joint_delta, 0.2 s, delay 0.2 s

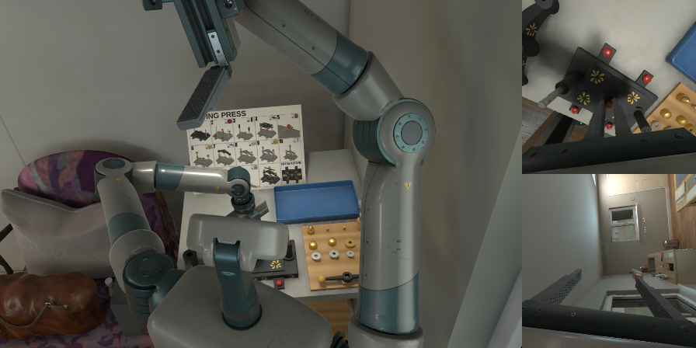R joints 144 -9 -47 63 51 86 53, -2 -6 1904, -93 -35 9, 1 -25 -97, 128. L joints 81 58 -97 116 -92 72 -51, 505 278 927, -6 -18 -98, 95 -30 0, 17. Torso joints 782. Base. Camera -316 -307 2119, 63 41 -66, 49 -87 -7

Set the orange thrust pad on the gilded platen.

L501499499503493503506519 B500500500
